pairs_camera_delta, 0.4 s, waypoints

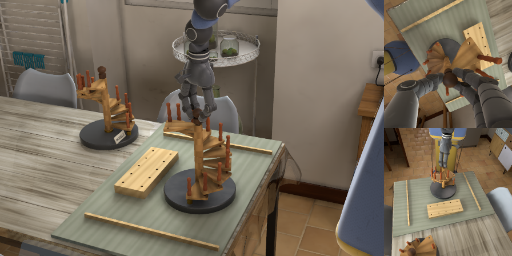R 20 -42 1560, 0 86 51, -62 -40 68, 14, tips 0 -18 176, 15 19 177, -15 17 178. Base. Camera 1735, -3 -89 -46

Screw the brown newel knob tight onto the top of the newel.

position x=+0 y=+4 z=+2 rotation rx=-0.1 ry=+0.0 rz=-0.1 grip=-13 thumb thumb_x=+0 thumb_y=+9 thumb_z=-3 index index_x=+0 index_y=-7 index_z=-2 middle middle_x=+0 middle_y=-8 middle_z=-2 | base forward=+0 left=+0 turn_left=+0.0
